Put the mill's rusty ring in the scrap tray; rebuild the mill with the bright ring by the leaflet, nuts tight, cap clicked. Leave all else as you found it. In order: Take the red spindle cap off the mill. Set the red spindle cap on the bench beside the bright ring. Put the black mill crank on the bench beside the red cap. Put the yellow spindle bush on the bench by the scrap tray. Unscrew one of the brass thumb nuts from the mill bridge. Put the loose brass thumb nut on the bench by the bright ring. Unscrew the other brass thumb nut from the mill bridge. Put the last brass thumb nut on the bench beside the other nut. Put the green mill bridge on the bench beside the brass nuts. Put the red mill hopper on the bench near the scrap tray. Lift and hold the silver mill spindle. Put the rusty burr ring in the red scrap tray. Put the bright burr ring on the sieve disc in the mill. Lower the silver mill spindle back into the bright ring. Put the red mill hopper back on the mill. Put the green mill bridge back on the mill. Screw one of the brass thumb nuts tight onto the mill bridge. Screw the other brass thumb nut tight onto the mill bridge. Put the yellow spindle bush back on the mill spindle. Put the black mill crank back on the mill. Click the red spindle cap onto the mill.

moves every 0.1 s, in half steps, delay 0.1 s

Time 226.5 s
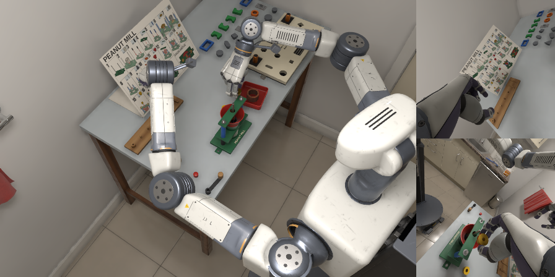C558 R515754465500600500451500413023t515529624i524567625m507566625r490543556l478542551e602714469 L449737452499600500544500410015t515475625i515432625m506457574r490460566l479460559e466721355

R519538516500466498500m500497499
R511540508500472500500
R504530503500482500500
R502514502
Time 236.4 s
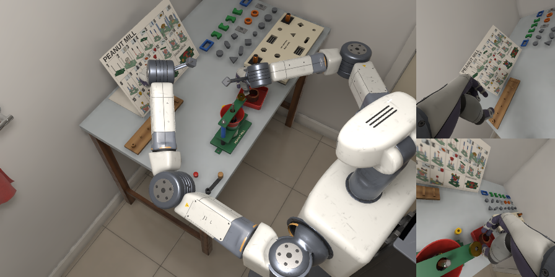C558 R521768476500600500480500598027t507531621i523573626m506573625r490540566l478539560e608724469 L449737453499600500544500410015t515475625i515432625m506457574r490460566l479460559e466721355

R479500483t510485503
R474500497t512492502
R478502510t509499501
R486500519t506503500
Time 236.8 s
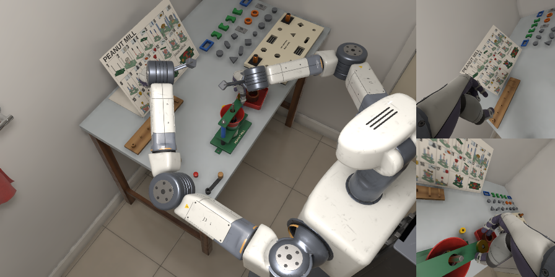C558 R517769473500600500479500598047t516511625i523573626m506573625r490540566l478539560e605724468 L449737452499600500544500410015t515475625i515432625m506457574r490460566l479460559e466721355

R495500525t502506500
R498500528t499510500
R504500527t496514500e512492502
R513500525t494517499
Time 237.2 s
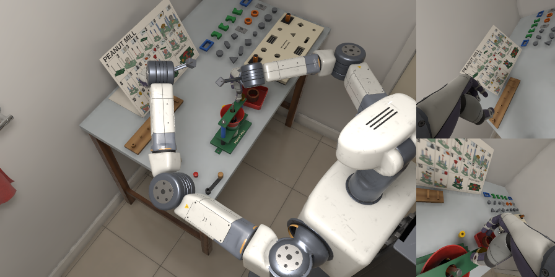C558 R516769476500600499479501598050t524508625i523573626m506573625r490540566l478539560e603724468 L449737452499600500544500410015t515475625i515432625m506457574r490460566l479460559e466721355

R521502519t492517499
R527502508t490514499
R529502498t485511499
R526504485t482503499
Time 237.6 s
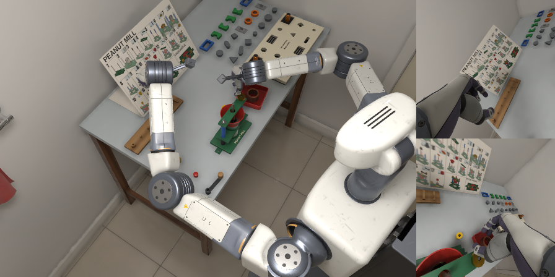C558 R518768479499600500480500598029t526529623i523573626m506573625r490540566l478539560e606723469 L448737452500600500544500410015t515475625i515432625m506457574r490460566l479460559e466721355

R516504475t485495500
R504504470t490489501
R494504472t495485502
R489504475t501485503i500499500m500498500
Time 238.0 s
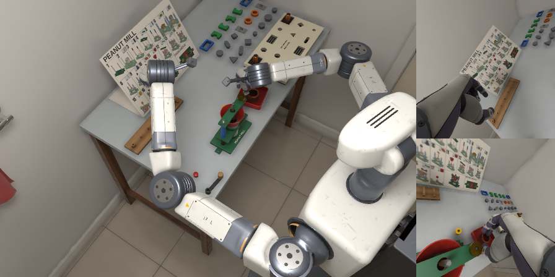C558 R521768475500600500480500598025t506533621i523573626m506573625r490540566l478539560e608723469 L449737453499600500544500410015t515475625i515432625m506457574r490460566l479460559e466721355

R489500473500488500500t506486503
R494498468500474500500t511490503i500499500
R499496475500460500500t512496502
R504498489500450500500t507502501e546486504
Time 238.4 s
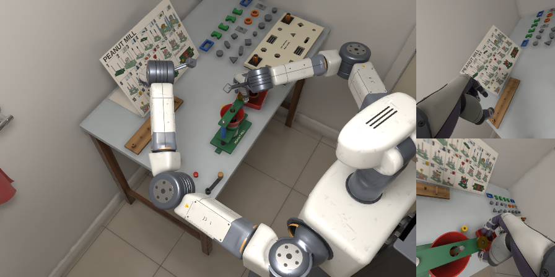C558 R519768470500600500468500595039t511517624i523572626m506571625r490540566l478539560e607724469 L449737452499600500544500410015t515475625i515432625m506457574r490460566l479460559e466721355

R504500499500430500500t503505500
R502500500498408500500
R500500500498398500500
R500498500500402502500e550482496
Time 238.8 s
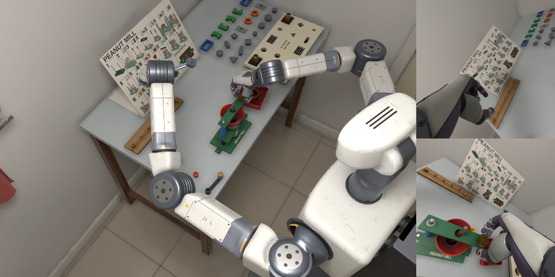C558 R520768469501600500423501564035t516521625i523572626m506571625r490540566l478539560e619722469 L449737452499600500544500410015t515475625i515432625m506457574r490460566l479460559e466721355

R500500502500406502500
R500498502500410502500
R500500502500414502500
R500500502500414502500
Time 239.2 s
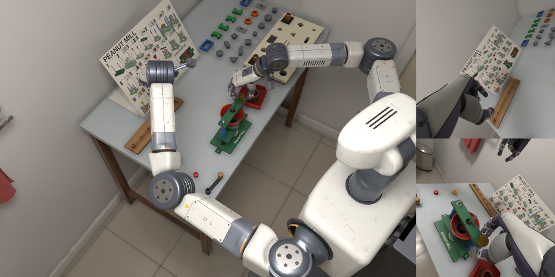C558 R520768469501600500400501503035t516521625i523572626m506571625r490540566l478539560e626719468 L449737452499600500544500410015t515475625i515432625m506457574r490460566l479460559e466721355

R500500502500410500500
R500502500500404500500
R498502498500396500500e422510502
R498500498500390500500
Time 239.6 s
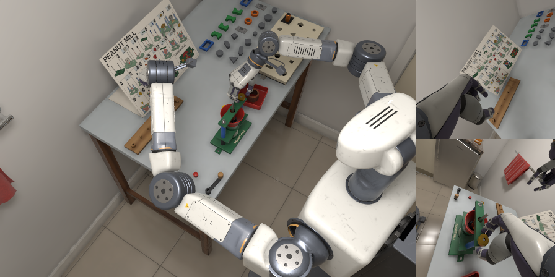C558 R520768469500600500419501441035t516522625i523572626m506571625r490540566l478539560e618723469 L449737452499600500544500410015t515475625i515432625m506457574r490460566l479460559e466721355

R498498500500388500500
R500500500500390500500e388486489
R500500500500390498500
R500498500502396498500t499510500i500490500m500491500
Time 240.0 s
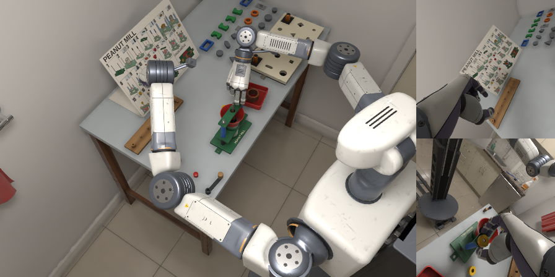C558 R520768469499600500485499401035t516522625i523572626m506571625r490540566l478539560e598723468 L449737453499600500544500410015t515475625i515432625m506457574r490460566l479460559e466721355

R500500500502416498500t500507498i500497499m500498499e423484478
R500500502502444498500t500501500i500497500m500498500e454478484
R502500500502472498500t500505499i500497500m500498500
R502498500502490498500t500517496i499490498m500492498r500500498l501501498
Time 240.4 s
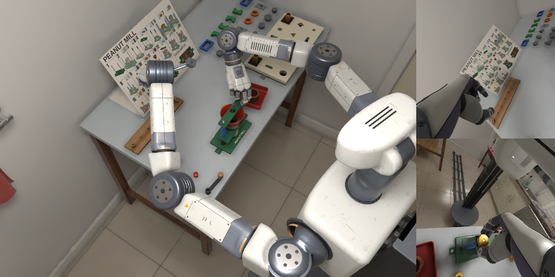C558 R520768469499600499537500407027t516525624i524567626m506567625r490540566l478539560e582719463 L449737452499600500544500410015t515475625i515432625m506457574r490460566l479460559e466721355

Rt501524492i499487496m500489496r500500497
R500500500i499489496r500500497l501500497
Rt502523493r500500497l501500497
R500500498500512500500r500500497
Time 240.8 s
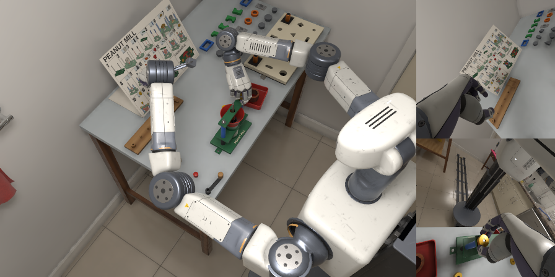C558 R520768469500600500538500408022t516528624i525564625m506565625r490540563l479539557e581718463 L449737453499600500544500410015t515475625i515432625m506457574r490460566l479460559e466721355

R500500498500528500500r500500497l500500498
R500500500500548500500r500500497l500500498
R500500500500566500500t502524492i497489497m499489496l500500498e557504518
R500500500500574500500r500501497l500501498
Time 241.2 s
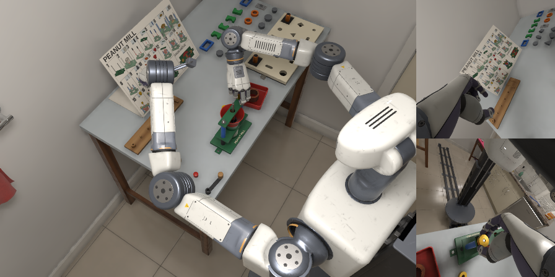C558 R520768469500600500514500401022t515528624i525564625m507565625r490540559l479539554e585720465 L449737453499600500544500410015t515475625i515432625m506457574r490460566l479460559e466721355

R500500500500576500500l500501498
R500500500500576500500
R500500500500576502500e581504511
R500500500500576502500t503524492r500502499l500501499
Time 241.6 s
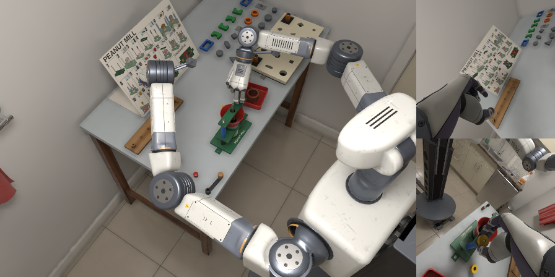C558 R520768469501600500461501408022t515528624i523564625m506565625r490541557l478540552e600721468 L449737452499600500544500410015t515475625i515432625m506457574r490460566l479460559e466721355

R500500500500576500500
R500500502500578500500t503527491i498487496m500488495e569488502
R500500502500578500500t503528490i498486495m500487495
R500500502500576500500t503530489i498485495m500486494
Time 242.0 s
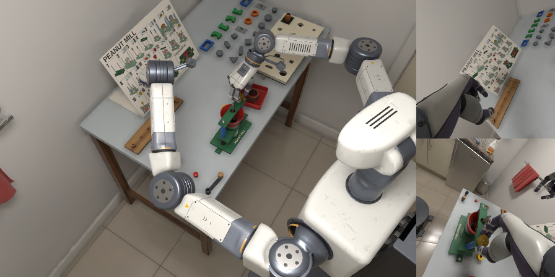C558 R520768469501600500419501442022t516528624i523565625m506565625r490543556l478541551e615720469 L449737452499600500544500410015t515475625i515432625m506457574r490460566l479460559e466721355

R500500502500576502500t503531488i498484495
R500500502500576502500
R502500500500576500500
R500500500500576500500e508478500
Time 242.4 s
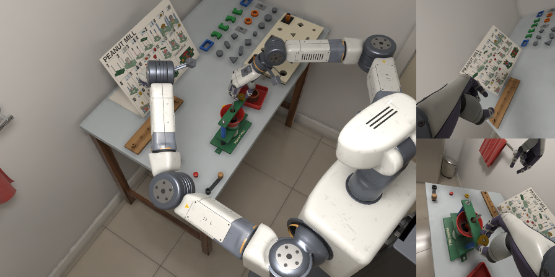C558 R520768469500600500400500492022t515528624i524564626m507565625r490543556l478541551e625717469 L449737452499600500544500410015t515475625i515432625m506457574r490460566l479460559e466721355

R500502500500578500500
R502500502500578500500
R502500502500578500500
R502502502500578500500t505530488i497484494m499484493
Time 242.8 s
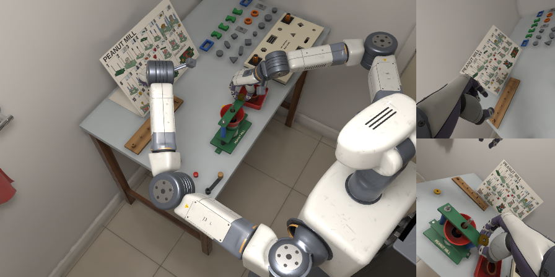C558 R520768469500600500411500545022t515529624i524565626m507566625r490543556l478541551e625714469 L449737452499600500544500410015t515475625i515432625m506457574r490460566l479460559e466721355

R502502502500576500500
R502500502498576500500e442500502
R502500502498576500500
R502502502500578498500
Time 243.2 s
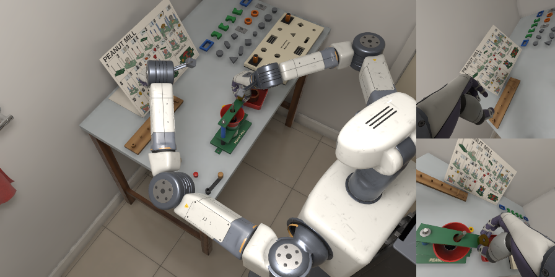C558 R520768469500600499447500585022t516528624i524565625m507565625r490543556l478541551e616715469 L449737452499600500544500410015t515475625i515432625m506457574r490460566l479460559e466721355

R502500500500578498500e429500497
R502500500500578498500
R502500500500576498500
R502502500500564500500e443500488
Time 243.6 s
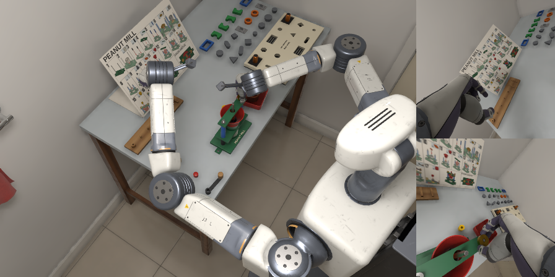C558 R519768469500600500499500600022t515528624i524564625m507566625r490543556l478541551e601716469 L449737452499600500544500410015t515475625i515432625m506457574r490460566l479460559e466722355

R504500501500548500500e459486491
R506500501500528500500t509531488
hold
R504500501498504498500
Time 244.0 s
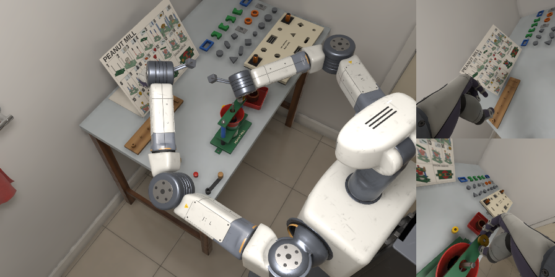C558 R519768469499600500528500596022t512528624i524564625m507566625r490543556l478541551e593715467 L449737452499600500544500410015t515475625i515432625m506457574r490460566l479460559e466721354

R502500500500500500500 L504500501
Rt511531488
R504500501
hold
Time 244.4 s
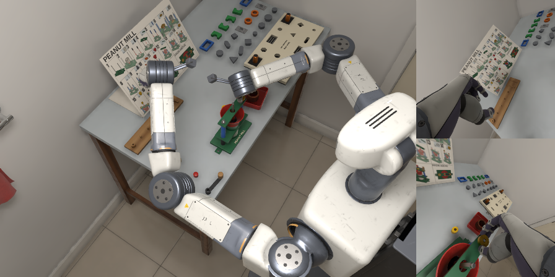C558 R519768469499600500528500596022t513528624i524564625m507566625r490543556l478541551e592715467 L449737452499600500544500410015t515475625i515432625m506457574r490460566l479460559e466721355

hold
R502500500
Rt512531487 L502500500
hold
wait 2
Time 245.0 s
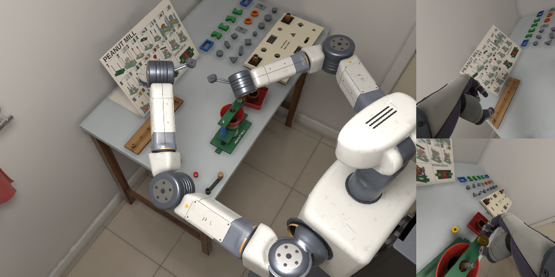C558 R519768469500600500528500596022t514528624i524564625m507566625r490543556l478541551e592715467 L449737452499600500544500410015t515475625i515432625m506457574r490460566l479460559e466721355

hold
L502500502
Rt504530488m498484493
Rt496524490m498483493
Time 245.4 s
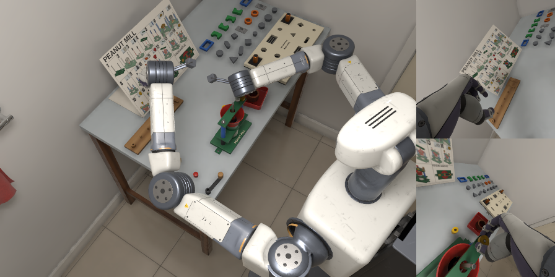C558 R519768470499600500528500596016t526533623i523562625m507565625r490543556l478541551e592715467 L449737453500600500544500410015t515475625i515432625m506457574r490460566l479460559e466721355

Rt490519492i499489496m499487495 L505496497
Rt490511496i499489496m500487495
hold
Rt491508497i498491497m500489496
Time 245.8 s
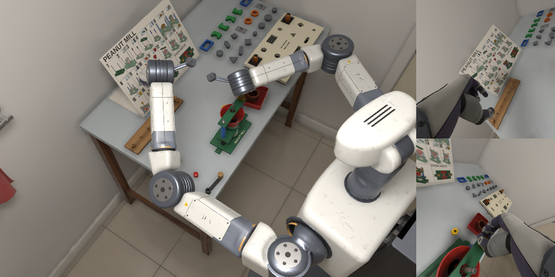C558 R519769471499600501529500596000t530548617i523557623m505561624r490543556l478541551e592715467 L449738453499600500544500410015t515475625i515432625m506457574r490460566l479460559e466721355

R506496489t489496502i499499499m500496498r500499502l501499503e502494500
Rt487480505i501510501m501507500r500498507l501498507e504488501 Le498498498
R506496489t486472506i501515501m501512501r500498505l500499505
Rt484469506i501514501m501512501r500499503l500499503
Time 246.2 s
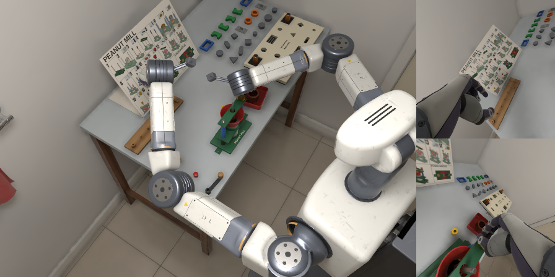C558 R519768471499600501529500596000t529547618i523560624m506563624r490541559l479540554e592713467 L449738453499600500544500410015t515475625i515432625m506457574r490460566l479460559e466720355

Rt482469505i500507501m500506501r500500502l500500502
Rt485478501
Rt498497500r500500502l500500502
Rt503506500m500499500r500500502
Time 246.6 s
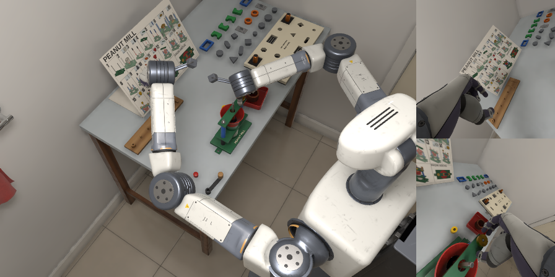C558 R520768469499600500528500596046t511513624i524574626m506574625r490540563l478539558e592713467 L450737452499600500544500410015t515475625i515432625m506457574r490460566l479460559e466721355

Rt505509501r500500502e500490502
R500488498500498500500l501500501e502474500 Le500500500
R500466500500494500500e502450498
R495446497500486500500t500501500e508450500
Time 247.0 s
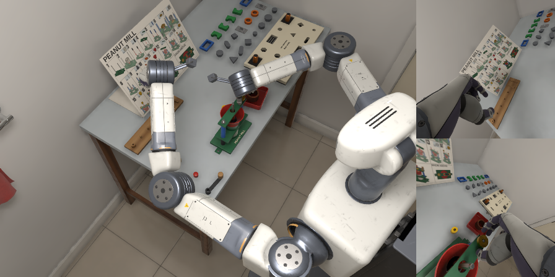C558 R519767469500600500528500596039t515520625i524574626m506573625r490540566l478539559e592711467 L449737453499600500544500410015t515475625i515432625m506457574r490460566l479460559e466721355

R484430488500474500500e505452497
R470432477500466500500
R452452465500464500500
R438478456500464500500
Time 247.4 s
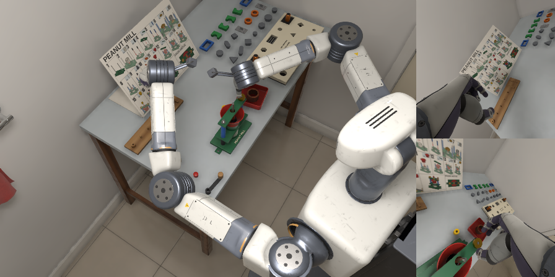C558 R516755467499600500512500599038t515521625i524574626m506573625r490540566l479539560e593701466 L449737453499600500544500410015t515475625i515432625m506457574r490460566l479460559e466721355

R429502450500462500500
R429520450500462500500
R431534451500462500500e452510484
R434540454500462500500
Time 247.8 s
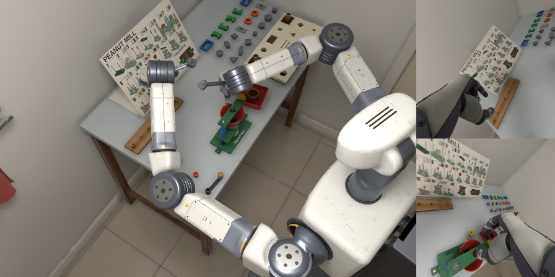C558 R503754457500600500485500599038t515521625i524574626m506573625r490540566l479539560e584701464 L449737453499600500544500410015t515475625i515432625m506457574r490460566l479460559e466721355

R438542454500462502500e460530486 L500500500
R440548457500464502500
R439552459500464500500
R441554459500462500500
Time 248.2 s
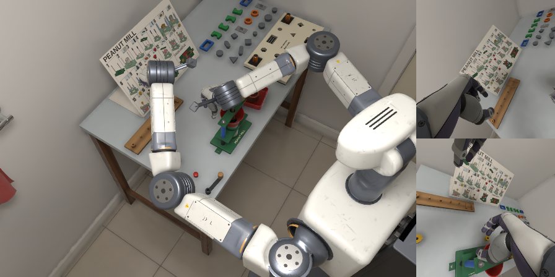C558 R489762448500600500459500591038t515521625i524574626m506573625r490540566l479539560e575706460 L449737453499600500544500410015t515475625i515432625m506457574r490460566l479460559e466721355

R444554458500462502500
R445556460500462502500
R445558462500462500500e468528479
R447560462500464500500
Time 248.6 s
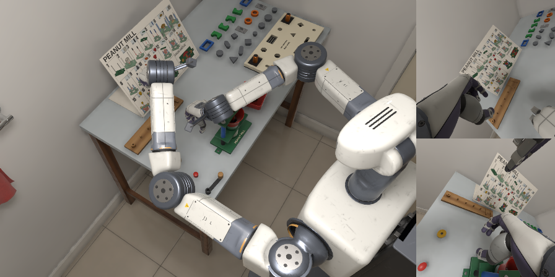C558 R477774439500600500436500577038t515521625i524574626m506573625r490540566l479539560e568713457 L449737453499600500544500410015t515475625i515432625m506457574r490460566l479460559e466721355

R449562463500464502500
R451568463500462502500
R452568467500462502500
R457568471500464500500e475536472
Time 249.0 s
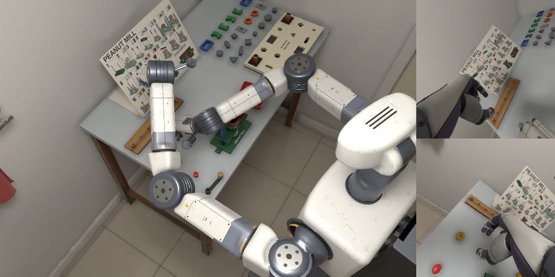C558 R466787431500600500417500556038t515521625i524574626m506573625r490540566l479539560e561720451 L449737453499600500544500410015t515475625i515432625m506457574r490460566l479460559e466721355

R464568476500466500500e477534473
R475558483500472502500e488530481
R488542491500482502500
R496522497500492502500
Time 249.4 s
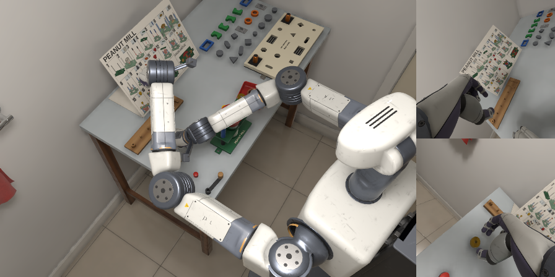C558 R458800426501600500406501535038t515521625i524574626m506573625r490540566l479539560e556728446 L449737453499600500544500410015t515475625i515432625m506457574r490460566l479460559e466720355

R500508500
hold
hold
R502512500
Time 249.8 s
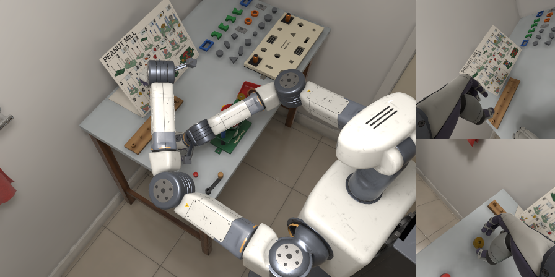C558 R458803426500600500405500532038t515521625i524574626m506573625r490540566l479539560e556729445 L449737453499600500544500410015t515475625i515432625m506457574r490460566l479460559e466720355

R504524499
R504528499
R500524500
R500516500
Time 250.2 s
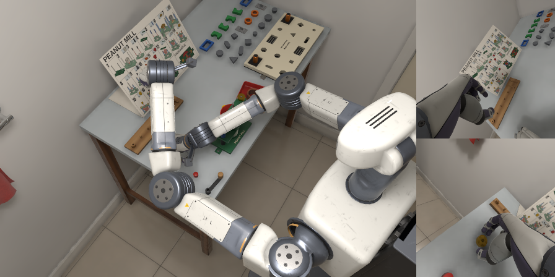C558 R459808425500600500405500532038t515521625i524574626m506573625r490540566l479539560e556732445 L449737453499600500544500410015t515475625i515432625m506457574r490460566l479460559e466720355

hold
hold
Rt500506500i500493500m500494500
Rt500512500i500487500m500488500
Rt500503500i500498500m500499500
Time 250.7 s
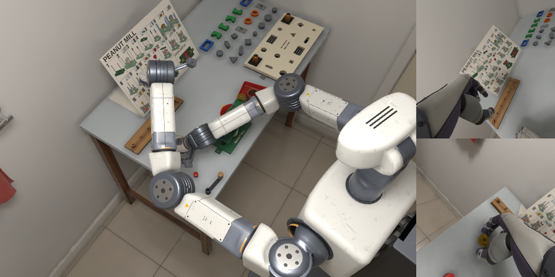C558 R459809425500600500405500532035t515522625i524572626m506572625r490540566l479539560e556733444 L449737453499600500544500410015t515475625i515432625m506457574r490460566l479460559e466720355

Rt501507498i500498499m500498499r500500499l500500499
Rt501514496i499496498m500496498r500500497l500500497
Rt501516495i499492497m499492497
Rr500500497l501500497
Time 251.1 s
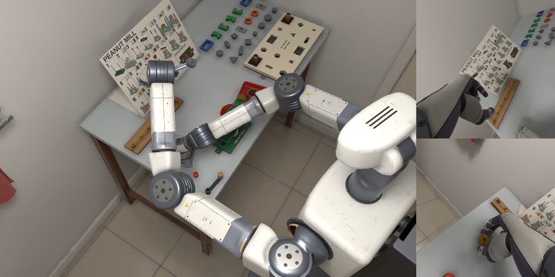C558 R459809425500600500405500532024t515528624i524567625m507568625r490540564l479539559e556733444 L449737453499600500544500410015t515475625i515432625m506457574r490460566l479460559e466720355

Rt501515496i499491498m500491497r500500497
Rl501501498
Rr500500497l500500498
Rl500500498
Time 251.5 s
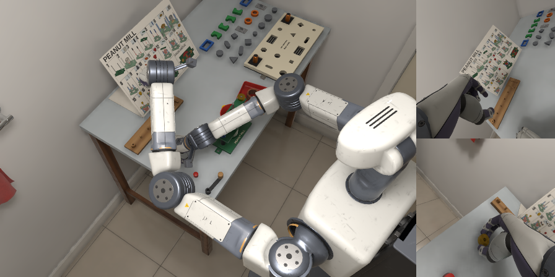C558 R459809425500600500405500532023t515529624i524566625m506567625r491540561l479540555e556733444 L449737453499600500544500410015t515475625i515432625m506457574r490460566l479460559e466720355

Rr499501497l500500498
R500490500500496500500
R500472500500488500500l500501498
R504454503500478500500
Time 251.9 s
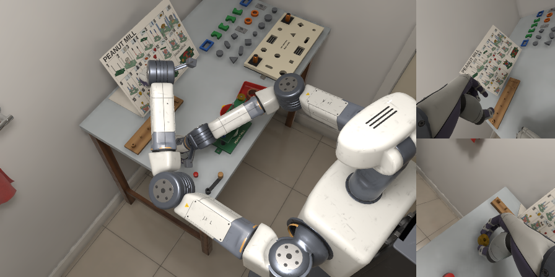C558 R459808425500600500405500531023t515528624i524566625m507567625r490541558l479540553e556733444 L449737453499600500544500410015t515475625i515432625m506457574r490460566l479460559e466720355

R507446504500470500500t502516495r500501499l500501499e517456526
R513444507500464500500e522454529
R519444508500462498500
R523446509498462498500r500501499l500501499
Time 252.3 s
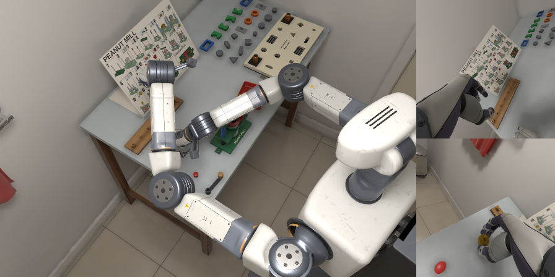C558 R460798426500600500401500511023t515529624i524566625m507567625r490542557l478541551e559725449 L449737453499600500544500410015t515475625i515432625m506457574r490460566l479460559e466721355

R527448510498462500500
R528450512500460500500
R532454513500460500500
R534454513500460500500
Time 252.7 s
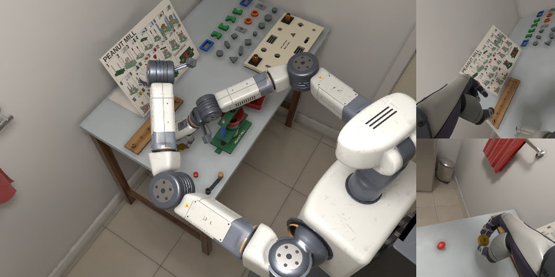C558 R465787428500600500401500484023t515529624i524566625m507567625r490543556l478542551e566720455 L449737453499600500544500410015t515475625i515432625m506457574r490460566l479460559e466721355

R538456516500462500500
R538458516500462500500
R539460516500460498500e528496514
R540462514500460498500e524496511
